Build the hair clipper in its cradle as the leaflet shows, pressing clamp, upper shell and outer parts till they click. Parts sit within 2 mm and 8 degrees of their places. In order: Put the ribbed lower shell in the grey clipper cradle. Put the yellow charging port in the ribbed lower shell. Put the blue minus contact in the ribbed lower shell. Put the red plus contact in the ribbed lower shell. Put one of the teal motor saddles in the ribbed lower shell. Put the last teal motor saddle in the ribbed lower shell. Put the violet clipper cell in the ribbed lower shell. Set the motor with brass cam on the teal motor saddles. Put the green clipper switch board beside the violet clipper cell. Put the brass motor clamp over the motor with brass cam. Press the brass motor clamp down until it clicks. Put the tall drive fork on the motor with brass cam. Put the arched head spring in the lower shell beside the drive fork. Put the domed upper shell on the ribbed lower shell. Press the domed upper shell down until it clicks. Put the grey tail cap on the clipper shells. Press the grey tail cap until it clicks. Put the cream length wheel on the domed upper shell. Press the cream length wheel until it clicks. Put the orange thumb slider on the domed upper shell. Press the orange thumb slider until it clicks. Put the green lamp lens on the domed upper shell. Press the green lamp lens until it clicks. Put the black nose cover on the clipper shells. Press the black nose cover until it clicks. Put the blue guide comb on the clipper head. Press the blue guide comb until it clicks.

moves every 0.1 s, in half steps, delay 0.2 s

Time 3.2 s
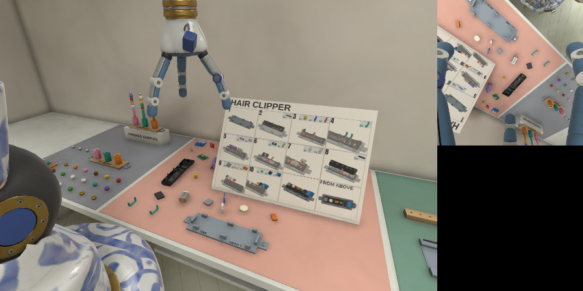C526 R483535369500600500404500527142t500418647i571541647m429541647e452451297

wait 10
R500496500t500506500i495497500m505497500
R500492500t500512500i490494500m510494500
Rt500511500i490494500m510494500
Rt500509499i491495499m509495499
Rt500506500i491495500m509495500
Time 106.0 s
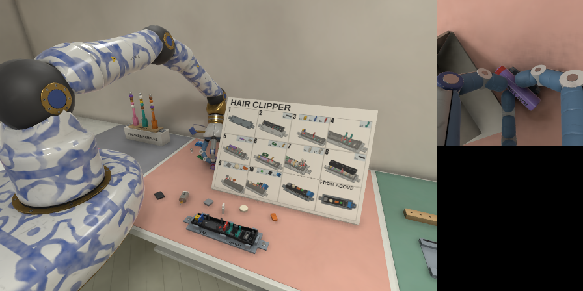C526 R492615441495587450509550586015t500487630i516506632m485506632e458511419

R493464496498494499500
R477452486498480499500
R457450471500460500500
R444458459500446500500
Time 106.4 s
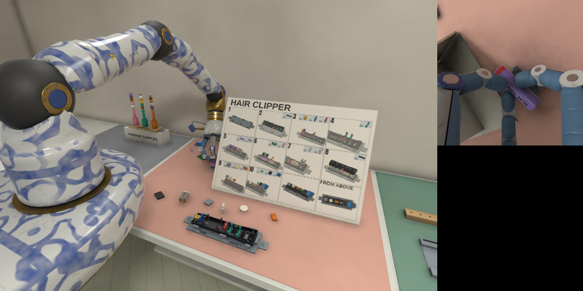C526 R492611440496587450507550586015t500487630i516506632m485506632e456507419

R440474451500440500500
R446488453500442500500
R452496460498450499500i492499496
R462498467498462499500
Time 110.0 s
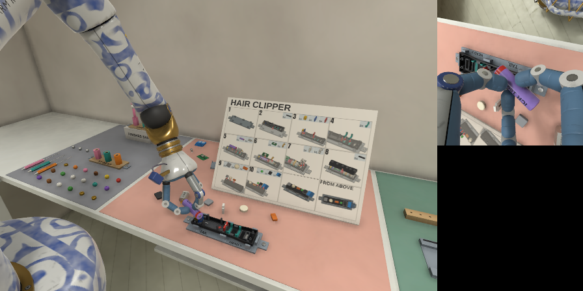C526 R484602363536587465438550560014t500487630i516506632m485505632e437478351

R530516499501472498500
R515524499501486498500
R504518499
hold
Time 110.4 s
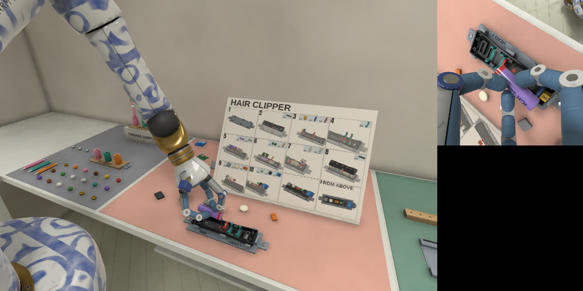C526 R494605363544587477423550539014t500488630i516506632m485505632e438479351

hold
hold
R500500500
hold
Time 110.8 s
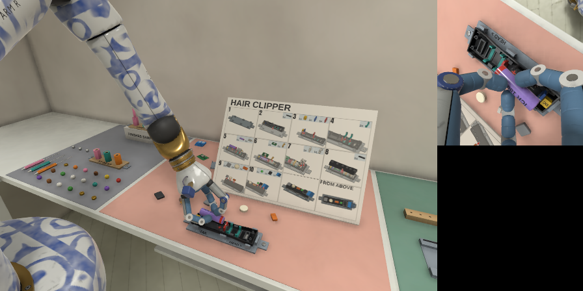C526 R495607363545587478422550537014t500488630i516506632m485505632e438481352

R498500499m508500496
hold
Rm508499496
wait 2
R502500501499494497500
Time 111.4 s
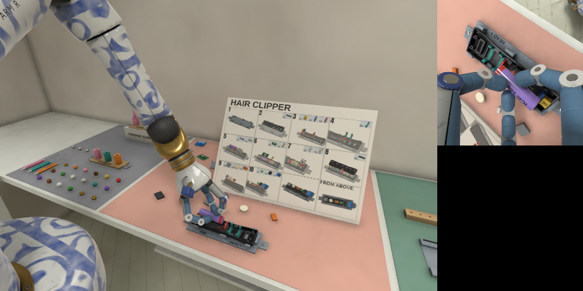C526 R495608363545587478422550537014t500488630i516506632m485505632e438481352

R503502503495490494500
R501504503497492495500i492499496
R499506502
R500506500
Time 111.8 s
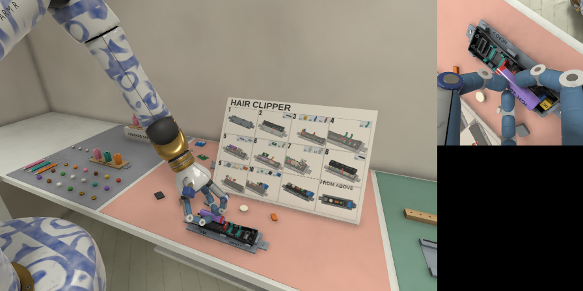C526 R495608363547585479422552534014t500488630i516506632m485505632e436482353

R500506500
R500506500
R500506500
R500504500
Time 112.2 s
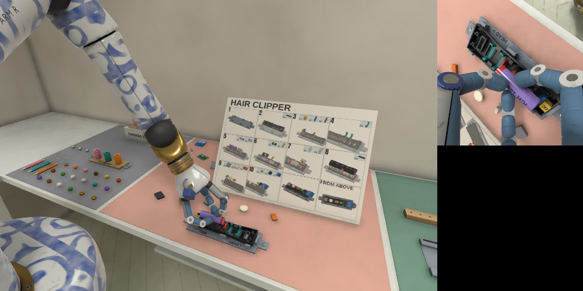C526 R495609363549585479422553533014t500488630i516506632m485505632e435483354

hold
hold
R500508500497502497500
R498516499495502494500
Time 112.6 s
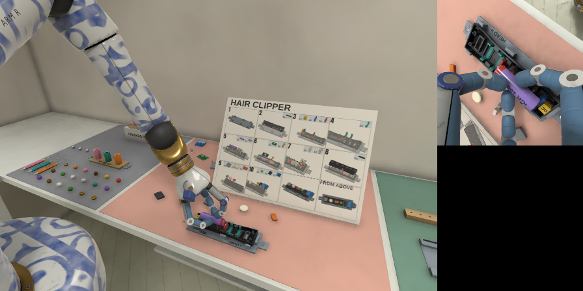C526 R495610364549585479422553533014t500488630i516506632m485505632e435484354

R497516501
R500510500
R501506498
hold
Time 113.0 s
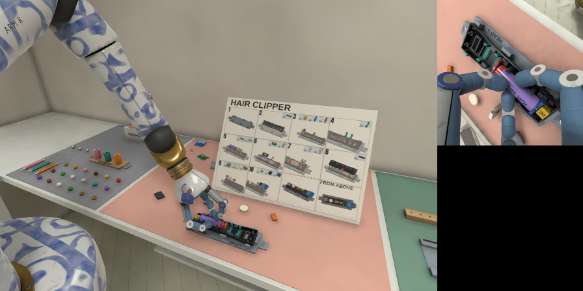C526 R495612364550583477423555532014t500488630i516506632m485505632e433488356

hold
hold
Ri496499498m504500498
Ri499500500m501500500
Rt500499500i501501500m499501500
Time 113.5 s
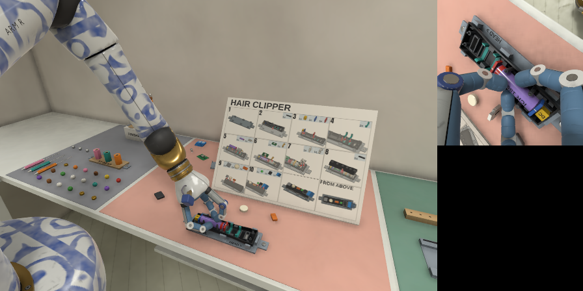C526 R495613363550583477423555532014t500488630i516506632m485505632e433488356

Rt500498500i502501500m498501500
Rt500497500i503502500m497502500
Rt500496500i504502500m497502500
Rt500491501i508506501m493506501
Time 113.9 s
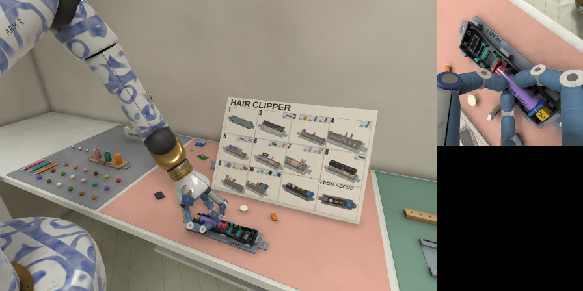C526 R495613363550583477423555532016t500486630i516506632m484505632e433488356

Rt500492502i509508502m492508501
Rt500494502i509509503m492509502
Rt500497501i506508502m492509502
Ri504508502m493508503
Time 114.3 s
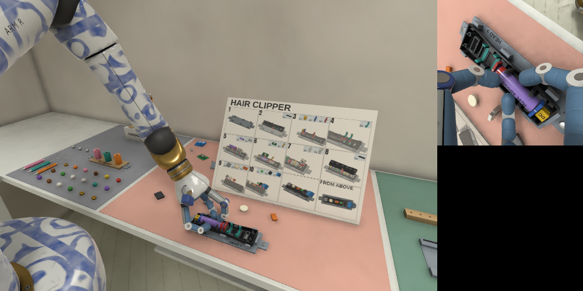C526 R495613363550583477423555532029t500478632i522510631m481509630e433488356

Rm492508504
R498490506500506500500i498499501
R492470512501514503500i496496500m492508506
R484460524505528506500m494505504
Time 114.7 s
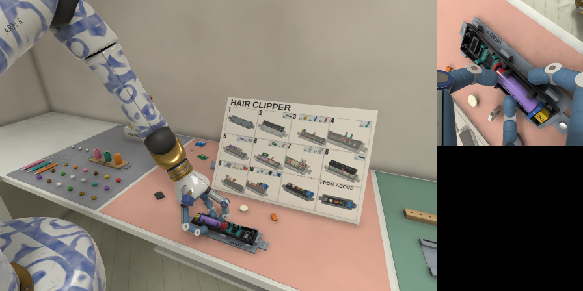C526 R495613363550583477423555533037t500475632i526517633m480512630e433488356

R473460538508548509500m502497500
R464470547508564513500i499498499m505495498
R458484552512572514500i499499500m505495498
R458492554515574513500
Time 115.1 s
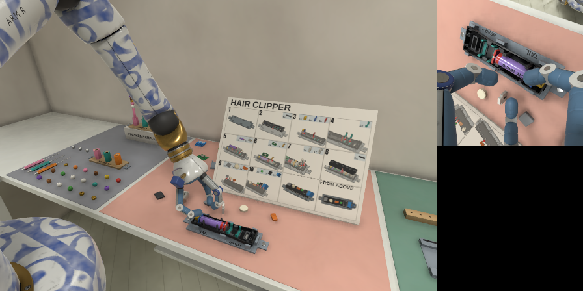C526 R490605369539586469433550554038t500475632i522513633m474516634e439483353

R455498555516576509500
R456502553517576507500
R456502551519574506500
R462502547518566504500
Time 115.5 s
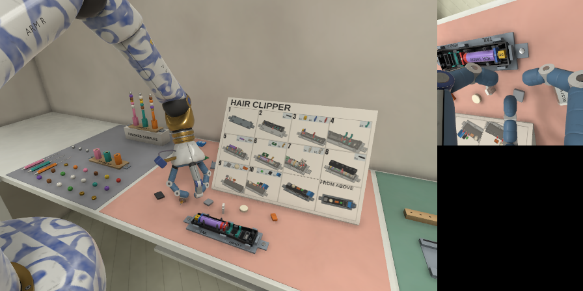C526 R481604379517592464463540584034t500475632i522513633m478513633e446486353

R466502540514556502500
R476510528510542501500
R486520517506526500500
R493520508504512499500
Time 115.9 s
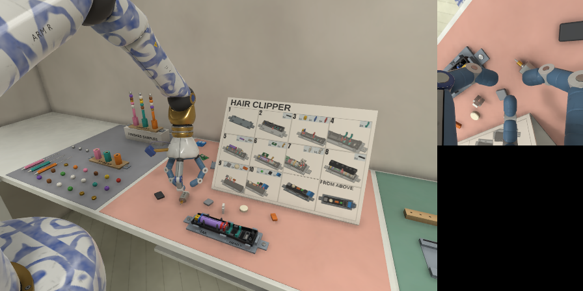C526 R472605390497596472510528595034t500475632i522513633m478513633e448488354

R497510503
hold
hold
hold
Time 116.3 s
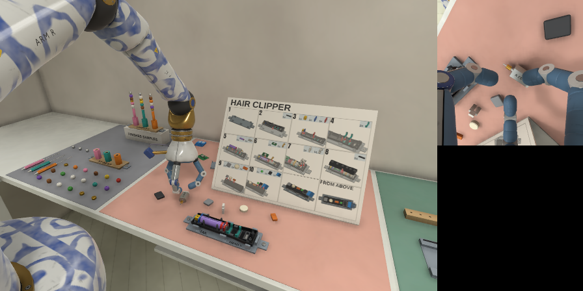C526 R470608392495597475518526595034t500475632i522513633m478513633e448490355

R500518500500502500500
R500534500
R500536500
R500528500
R500520500
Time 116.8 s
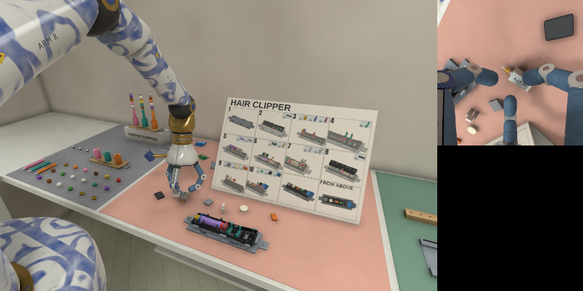C526 R470610392495597475519526595034t500475632i522513633m478513633e448493356

R500514500
hold
hold
hold
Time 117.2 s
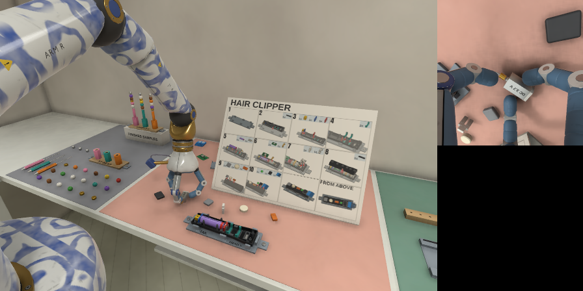C526 R470616392495597475519526595034t500475632i522513633m478513633e449496357

Rt500503501i495497500m505497500
hold
Rt500503501i495497500
Rt500504500m503498500
